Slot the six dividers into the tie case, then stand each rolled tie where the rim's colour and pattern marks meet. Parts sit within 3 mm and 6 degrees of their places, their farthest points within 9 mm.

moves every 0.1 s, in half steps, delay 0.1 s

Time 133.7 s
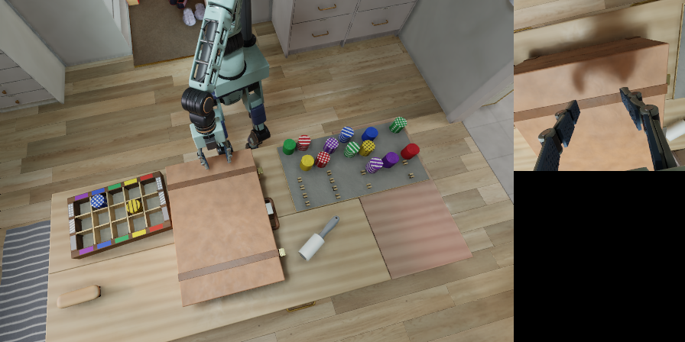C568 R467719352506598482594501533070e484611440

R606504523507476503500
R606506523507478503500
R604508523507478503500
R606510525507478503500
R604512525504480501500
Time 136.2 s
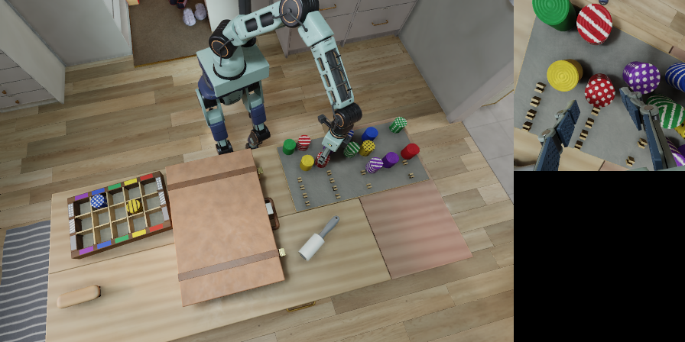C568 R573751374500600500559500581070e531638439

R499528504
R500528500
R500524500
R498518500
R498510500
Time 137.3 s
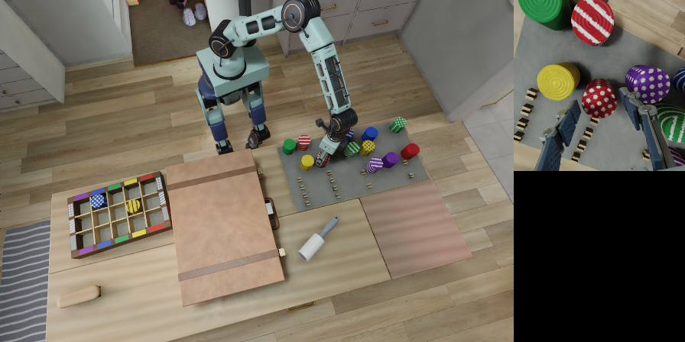C568 R572759375500600500559500581062e533640437

hold
hold
hold
R500490500502500500495
R500470500
R500444500500500500500
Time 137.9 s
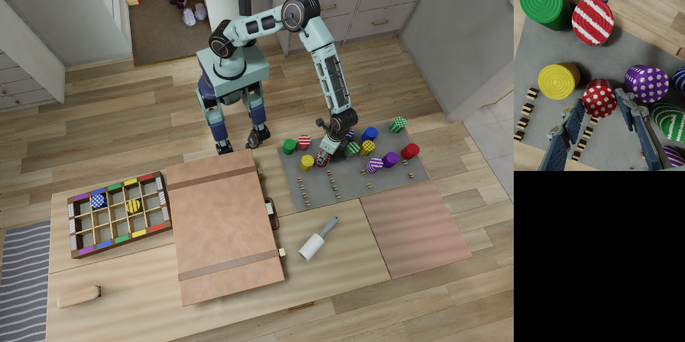C568 R572757375500600500559500581053e533640437

R502424500
R487420497500502500500e478468520
R464432494500506500500
R438442490500510500500
R418448484500512502500
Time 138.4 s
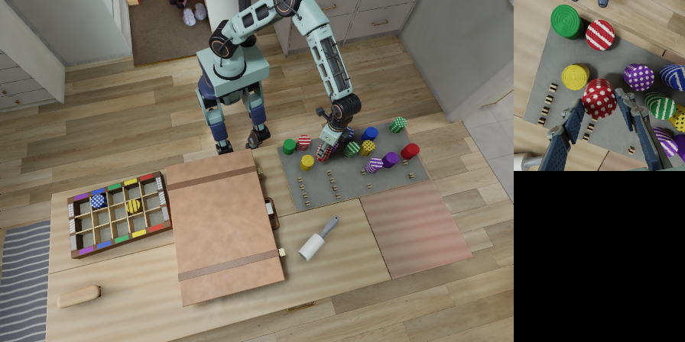C568 R567738374501600500561500579053e527631442

R405452481502512501500
R404456483502514501500
R404458483500516502500
R401458482500516502500
R401458482500516500500
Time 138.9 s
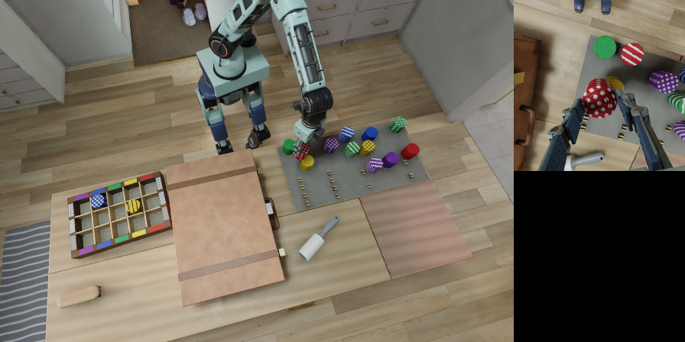C568 R541725370500600500571500570053e512620444

R401460482500518500500e459476509
R403460481500520502500
R403460481500522502500
R401464482500522502500
R399468482500522502500
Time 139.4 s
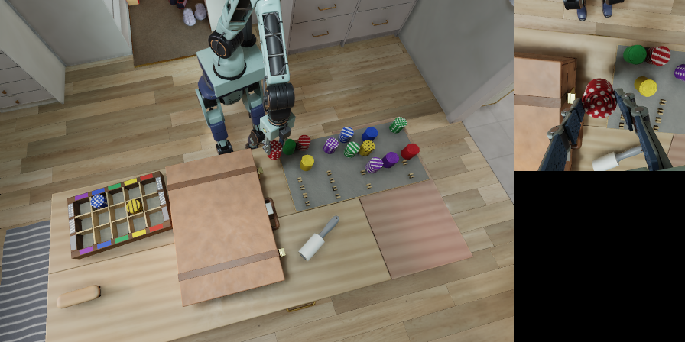C568 R514714365501600500583499555053e500613446

R399474480500524502500
R397480479500526500500
R397486479500526500500
R395492479500528502500e489504480
R397494479500528502500e494508475
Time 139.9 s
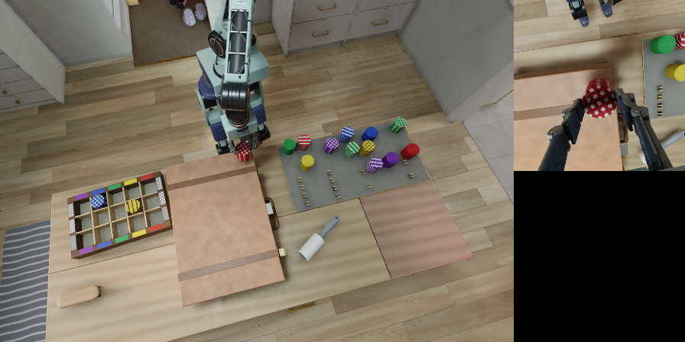C568 R485708360501600500594499534053e491611444

R395494479500528502500e491510469
R395494479500528500500e488510466
R397494479498528500500e485512462
R397494479499526502500e484516458
R395494481500526502500e479520454
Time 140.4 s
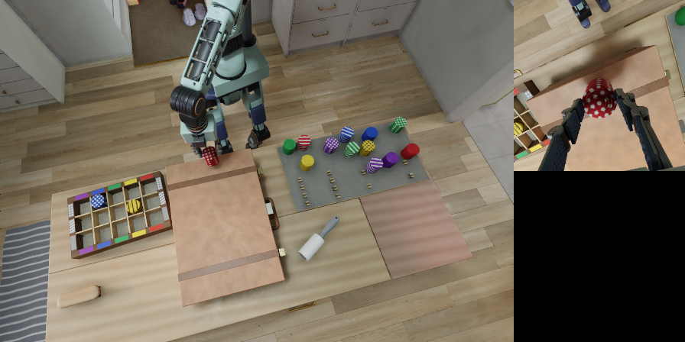C568 R455707355501600500600499507053e488614434

R395494479500526500500e474524449
R393496480498524500500e469526448
R393500480499522502500
R395506479499522502500
R395514479500522500500
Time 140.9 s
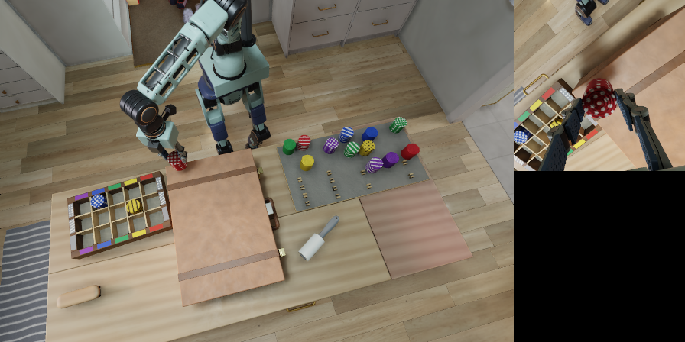C568 R426706350501600500599499485053e480621420

R397526479500520500500
R403540481499518502500
R412556483499516502500
R421568486499514502500
R429580488498514500500e458554460
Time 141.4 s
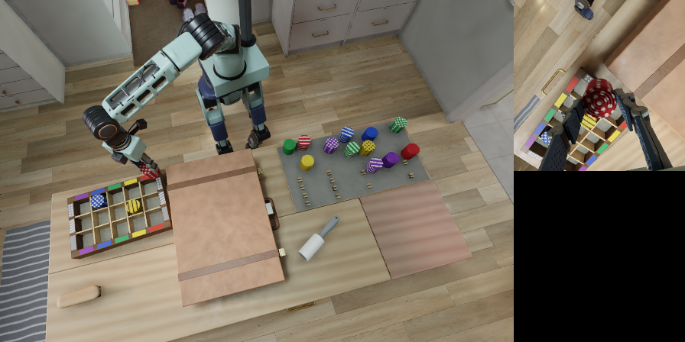C568 R399717345501600501594500467053e464633406

R440586489498514500500
R451588491499512502500
R464580494499510502500
R481562496499506502500
R494538499499504502500
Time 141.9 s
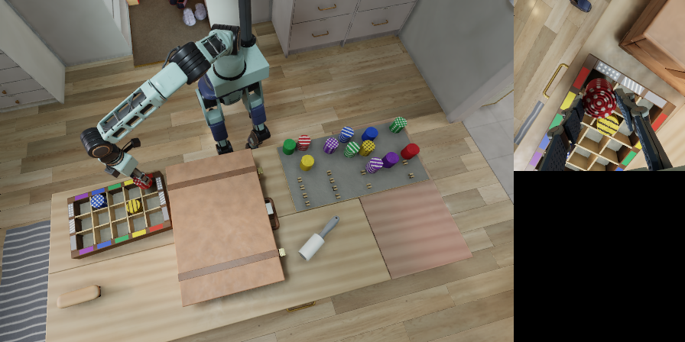C568 R386739343501600500590500457053e452648397

R500514500500502500500
R502502500
hold
hold
R501506498
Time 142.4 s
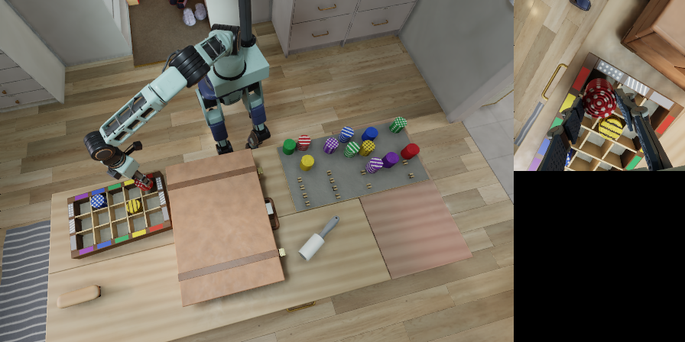C568 R385743343500600500590500456053e452650396

R500516498
R500530498
R500540500
R500544500
R500546500
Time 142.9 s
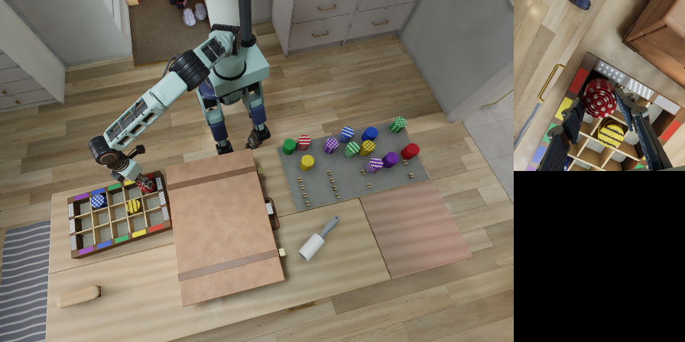C568 R385750343500600500590500456053e451652394

R500542500e502520489
R499534502e504518491
R500522500
R500514500
hold
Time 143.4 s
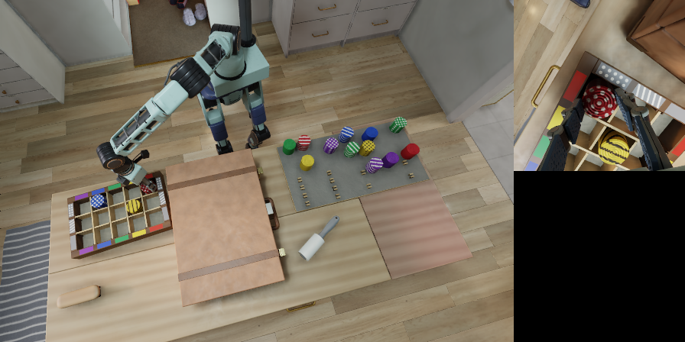C568 R385759343500600500590500456053e451657392

hold
R500502498
hold
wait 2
R500500500
hold
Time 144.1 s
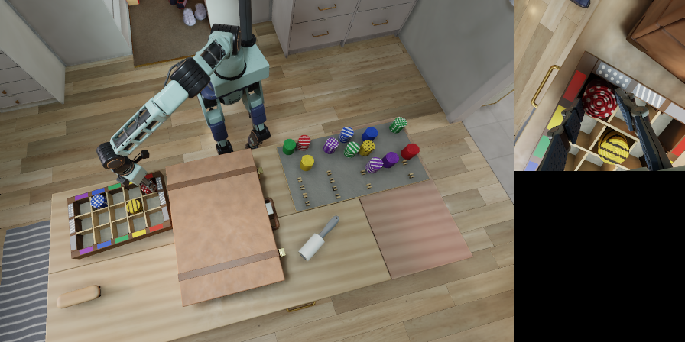C568 R385759343500600500590500456053e451658392

hold
hold
R500500500500500500514
hold
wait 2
R500496500
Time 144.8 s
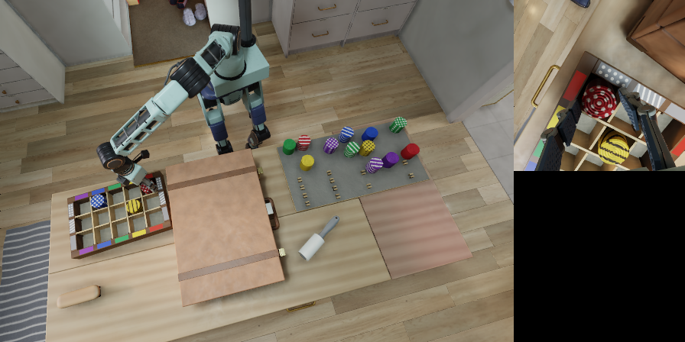C568 R385759343500600500590500456067e451657392

R500482500
R502462500500498500511
R504434499498496500500
R510414500496494501500
R523402503496490501500
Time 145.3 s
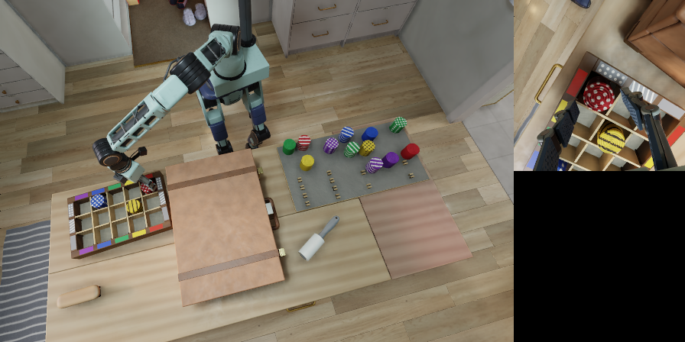C568 R386750343500600499590500457077e452653394

R538402504498490500500e537446528
R555412506499490502500
R571426506499488502500
R584440507498488500500
R593452509496488501500
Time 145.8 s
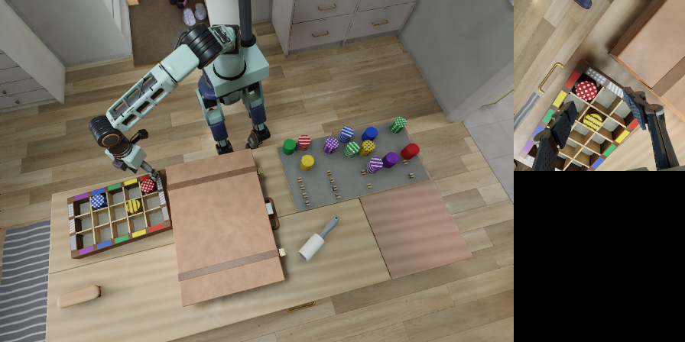C568 R398726344498600496594500466078e464636403

R601466510496486501500
R605474509496486501500e559460550
R605484509498486499500e555466551
R607492510498486499500e547468553
R607496508496484501500e541470554
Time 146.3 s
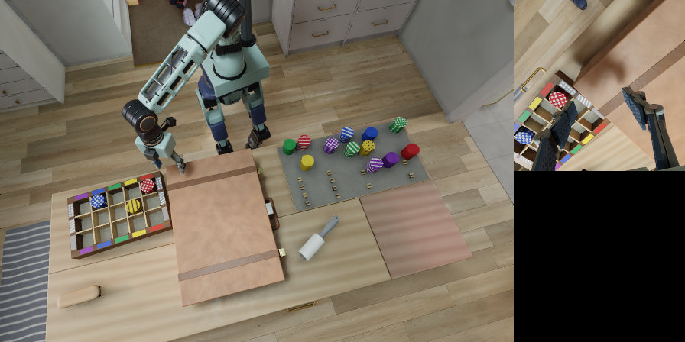C568 R426717346498600491598500479078e480623418

R607498508494482501500e535474555
R609502510494482499500e529476555
R605504511496482499500
R607508508494480499500
R607510508494480499500
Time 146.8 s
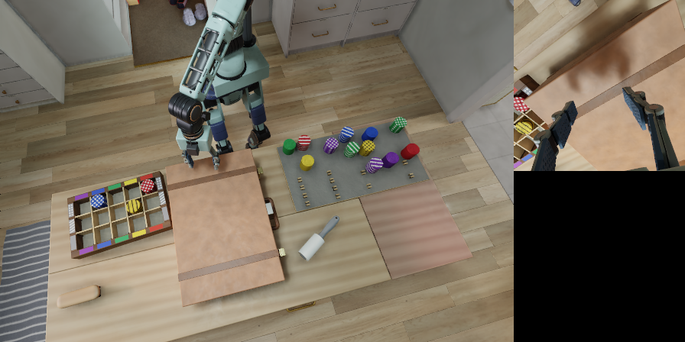C568 R455716348499599485600500495078e490616433

R607508510493480497500
R605508511493480497500
R605510511493478497500e517494529
R607510510491478498500
R607510510491478498500
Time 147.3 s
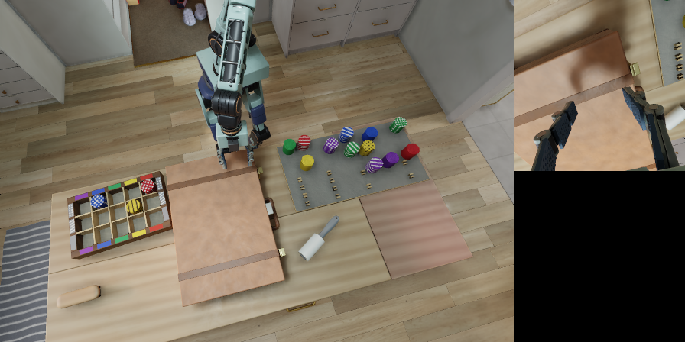C568 R485719350503598479599500515078e494613443

R606510514493476497500
R606510513493476497500
R606510513493476496500
R604510515493478496500
R604512517493478496500
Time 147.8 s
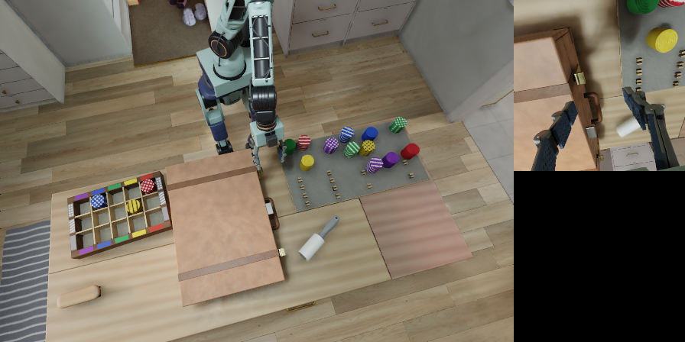C568 R515722353510596473593500536078e498612448

R607514518493478496500e528508508
R605516519493478496500e530510505
R603518521493478496500e527512502
R602522522494478493500e527514500
R600522522494480493500e530516497
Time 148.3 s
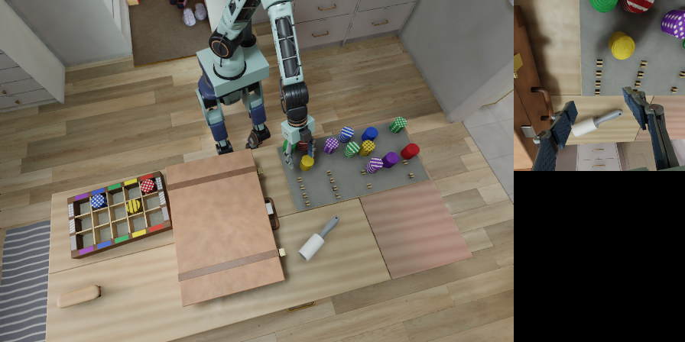C568 R544726358519593470584501555078e506615450

R600522522495482495500
R604522525495482495500
R604522523495482495500
R603520521495482495500
R603520521497482495500
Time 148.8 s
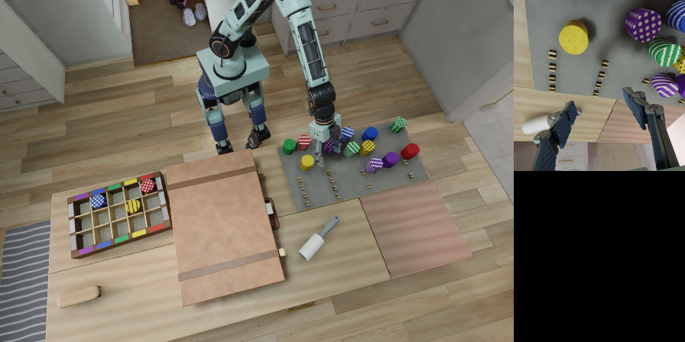C568 R573732364528591469572501569078e516621449

R605520521497484495500
R603518519497486495500
R605518521497486495500
R603518519497488495500e547544499
R603518517497488495500e548548501
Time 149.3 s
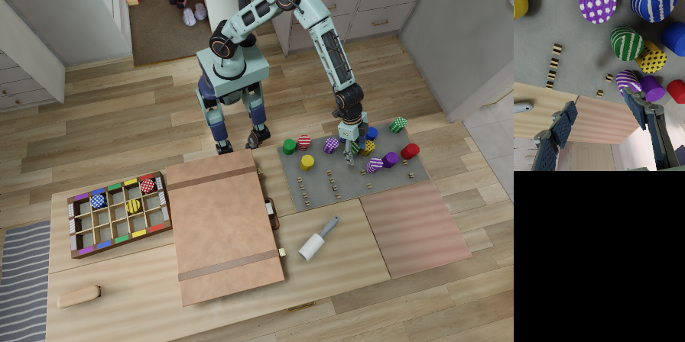C568 R602738369536589472561500579078e528630447

R605520519497488495500e547554497
R603522517497488495500e544558496
R601522518497488495500
R598524516497490495500
R588526515499492496500
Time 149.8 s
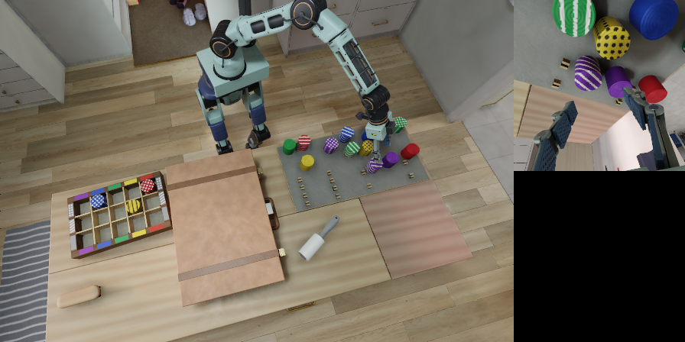C568 R631744374542587474552500585078e542647446

R561528508499494496500
R536526504499496496500
R515514501
R504504499
hold
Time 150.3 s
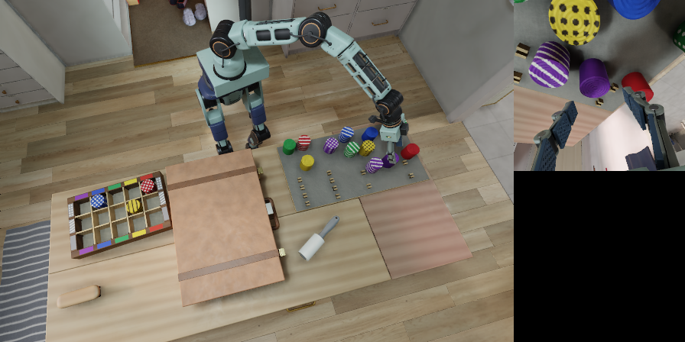C568 R645750377545586475548500588078e548660444

hold
R499508496
R500520492
R501528494
R500530498
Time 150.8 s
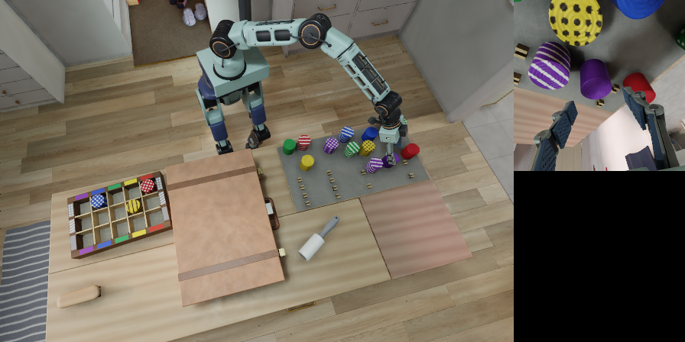C568 R645752376545586475548500588078e548661443

R498524500
R500518498498500500500
hold
R500504502
hold
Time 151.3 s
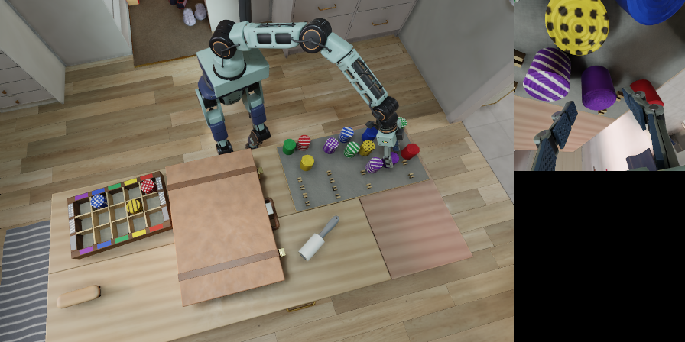C568 R646758375545586475548501588078e549664442

R500500500
R500500500500500500471
hold
hold
hold
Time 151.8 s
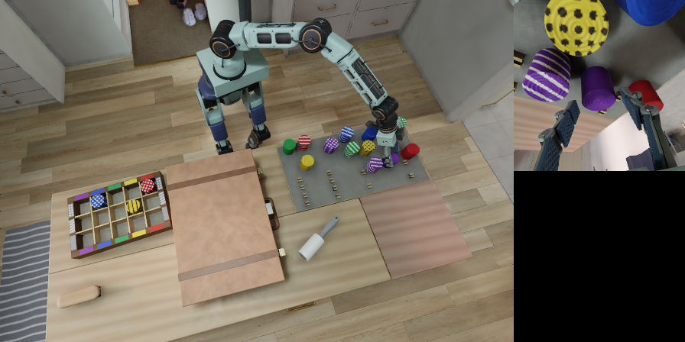C568 R645758376545586475548501588065e549664442

hold
hold
R500496500500500500494
R500478500
R500456500
R500430500
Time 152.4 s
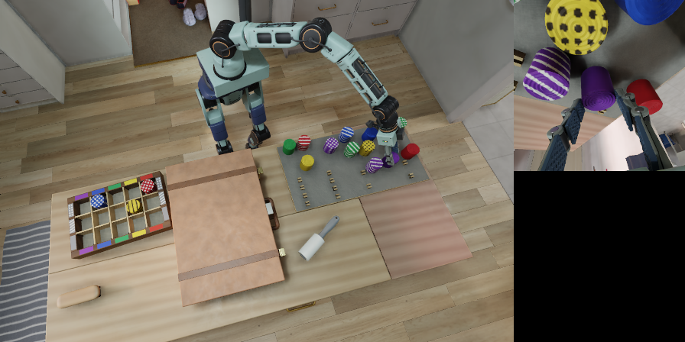C568 R646756376545585475548501588053e549663443

R496412499
R476412493500504500500
R451426485502508500500e473438517
R425444478502512501500
R407462472500514502500
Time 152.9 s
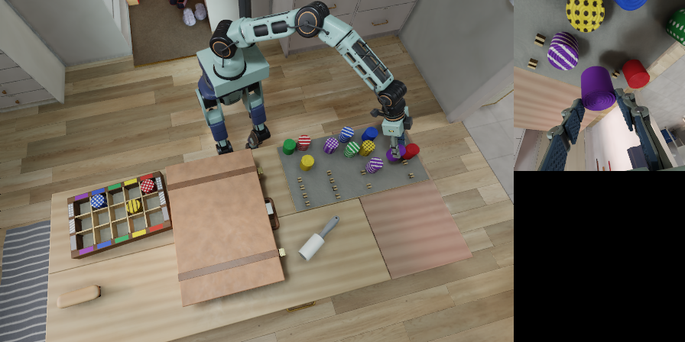C568 R640735374545585474550500586053e544650446

R398482468500516500500
R396498469500520502500
R396510469500522502500
R397516471500522502500
R396518469500520502500
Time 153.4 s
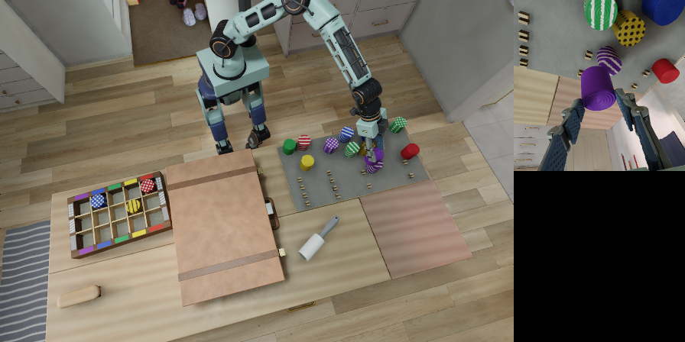C568 R613731366540585467564500577053e532633449

R396518469500518502500
R399518470500514502500e467476491
R405518473500512502500
R425514478500510502500
R449508485500506500500
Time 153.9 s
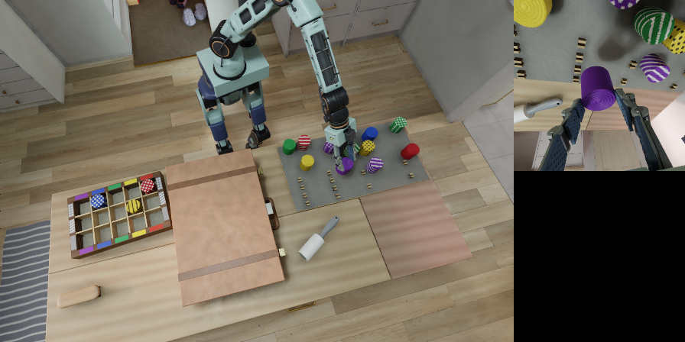C568 R584736358534586461575500566053e522626446

R473506492
hold
hold
hold
hold
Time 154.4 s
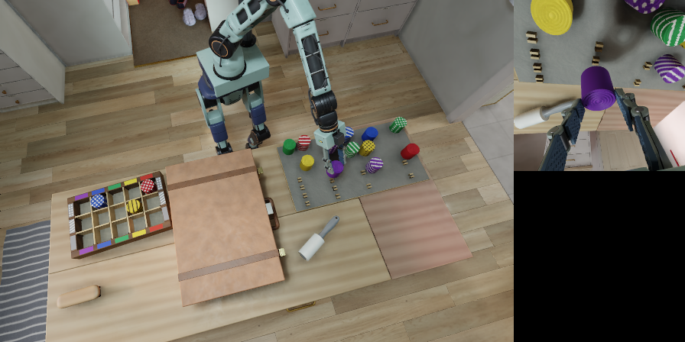C568 R578737356533586460577500564053e519624444

B499497500
B498491500
R498498500 B497485500
B496479500
B495474499
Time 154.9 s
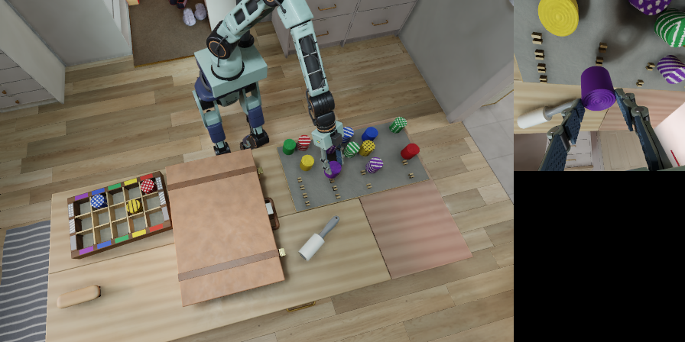C568 R574737356533586460577500564053e515624444

B493470499
B493468500
B493466500
B493466499
B492466499
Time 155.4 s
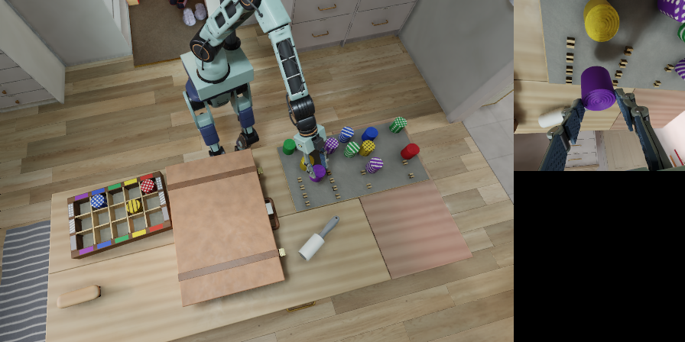C568 R558737351533586460577500564053e499624439

B493468500
B494471500
B495476500
B496481500
B497486500
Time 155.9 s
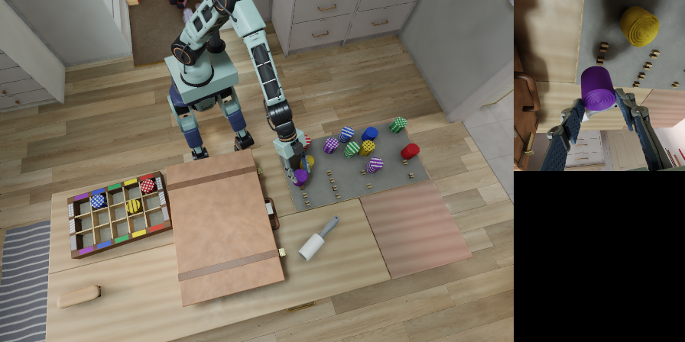C568 R540737347533586460577500564053e482624435

B498492499
hold
hold
R487480495500502500500
R471458490500504500500
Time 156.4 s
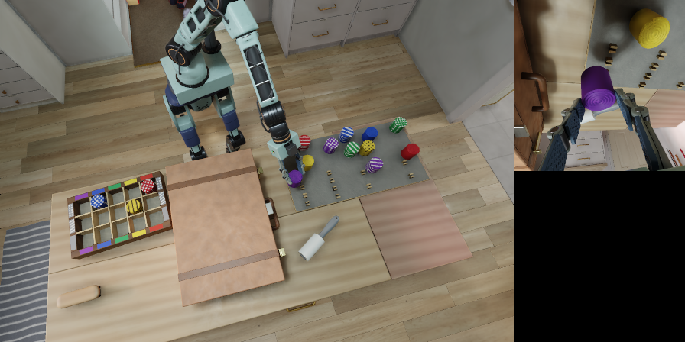C568 R537737346533586460577500564053e478624434

R454436486500508500500
R442424481500510500500
R433422478500510500500
R424426474500510500500
R418438472500512500500
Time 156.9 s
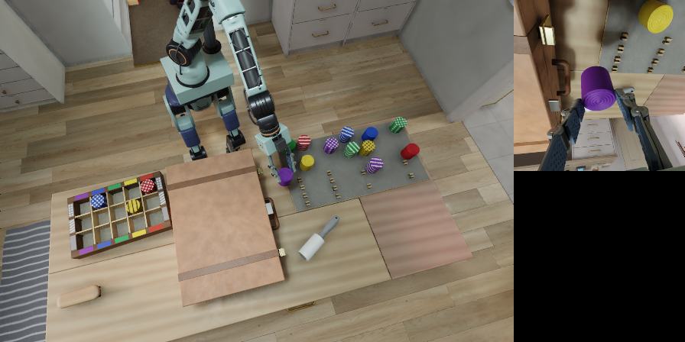C568 R523720342530585458581500558053e468616440

R411448469500514502500
R404462469500514502500
R400474468500514500500
R398484468500514500500e473492498
R396490467500516500500
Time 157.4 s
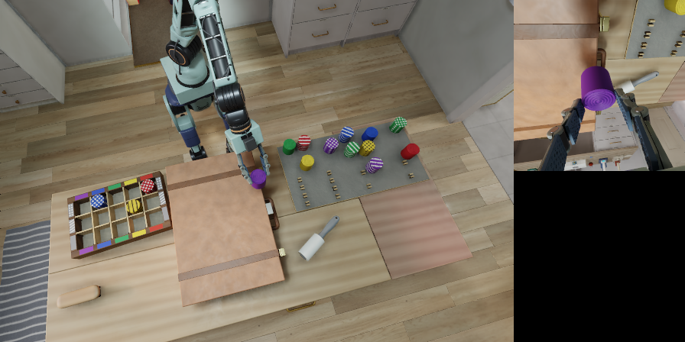C568 R498707334525585454588500548053e456611442

R396498469500518502500
R396502467500518502500
R396504469500520500500
R394504469500522500500
R396506469498520500500
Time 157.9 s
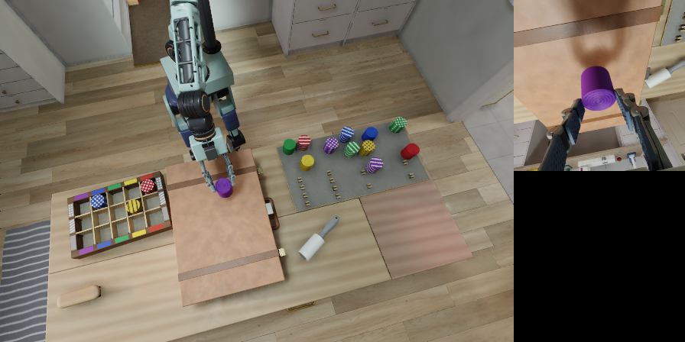C568 R468706326517586451595499532053e450610439

R394508469499522502500
R395508471500522502500e502508473
R395508471500522500500e503510469
R395508471498522500500
R393510471500522502500
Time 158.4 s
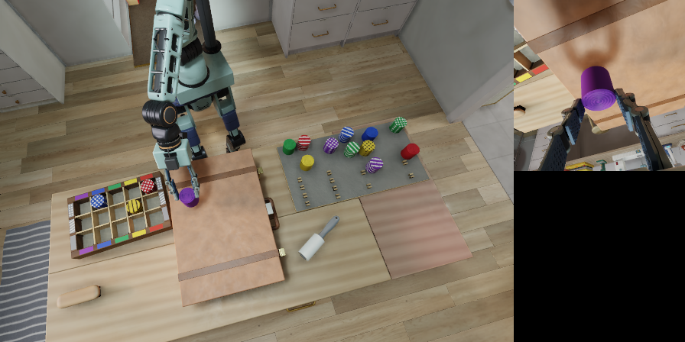C568 R439708318507586449599499513053e449611432

R395510471500522502500
R397516473498522500500
R397522473498522500500
R399526472500520500500
R397530471500520502500
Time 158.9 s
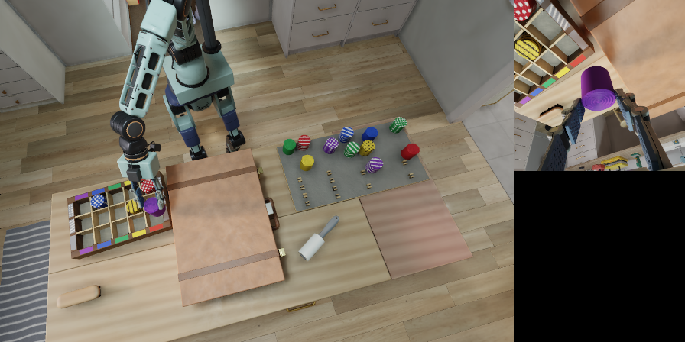C568 R410712310496586448600500492053e445616420

R399530472499518502500e481534443
R399530472498518500500e475536444
R399530472498516500500e467538446
R399530472498516500500
R399532472498514500500
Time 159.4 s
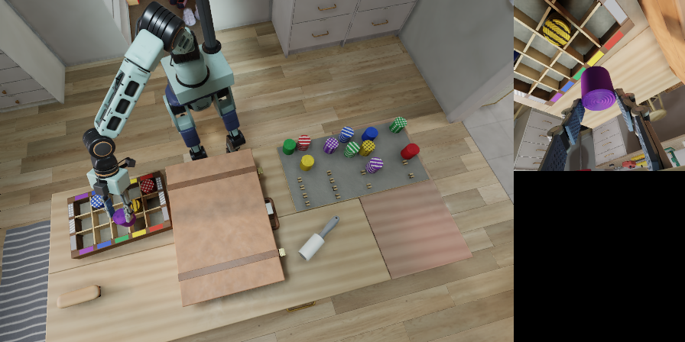C568 R381721303487586450597500475053e438626403

R401532474499512502500
R401532472499512502500
R401532472498512500500
R401536472500512500500
R403538473498510500500e443570460
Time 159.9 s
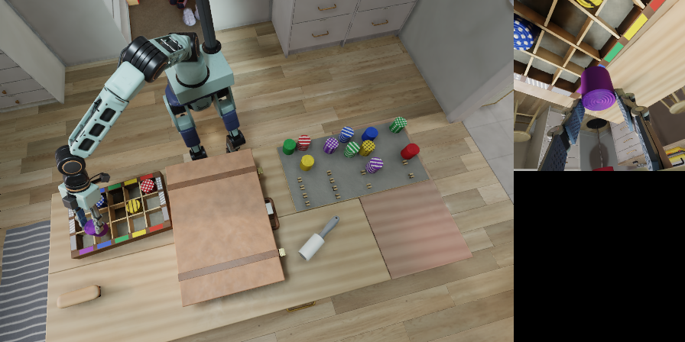C568 R354730296481586452593500463053e423640390

R414538475498508500500e445568468
R438536481499508502500
R463530490
R487518495
hold
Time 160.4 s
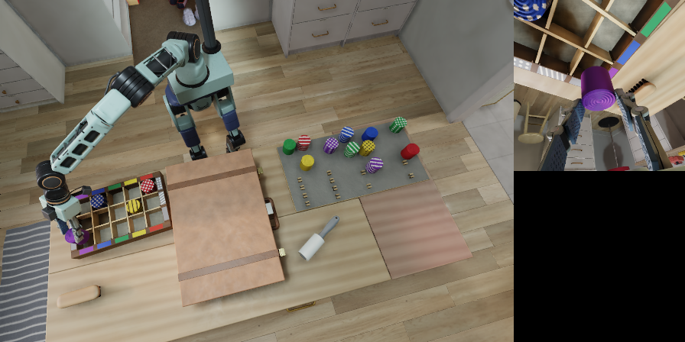C568 R334740290477586454590500456053e410657382

hold
hold
R498508500
R496520501
R496534501
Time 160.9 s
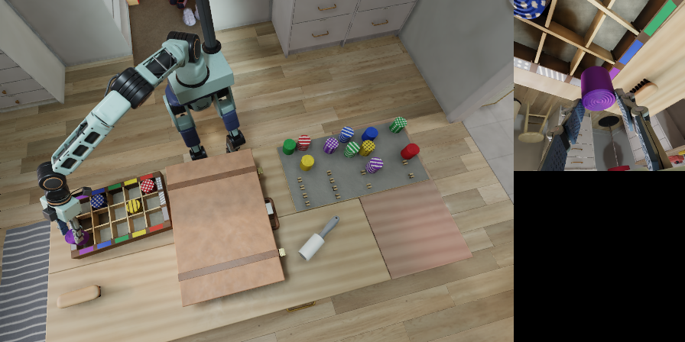C568 R333742290477585454590501456053e409657382

R498540500
R500546500
R502546500
R500542500
R500532500
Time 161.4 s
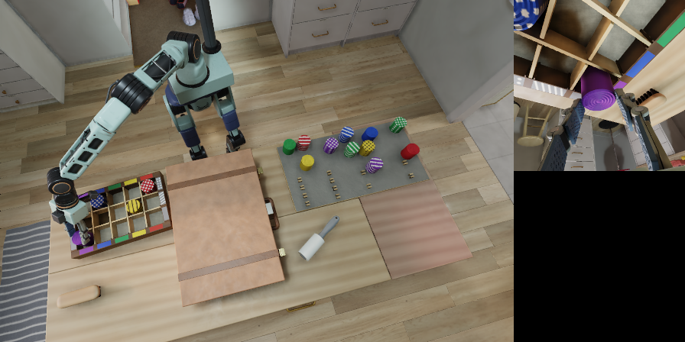C568 R333753290477585454590501456053e407662381

R500522500
R500514502
R500508500
hold
hold
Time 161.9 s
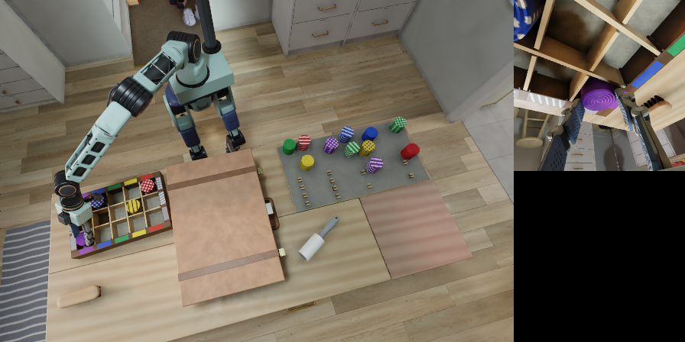C568 R333758290477585453590501456053e406664380

R500500500
hold
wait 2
R500500500500500500513
hold
hold
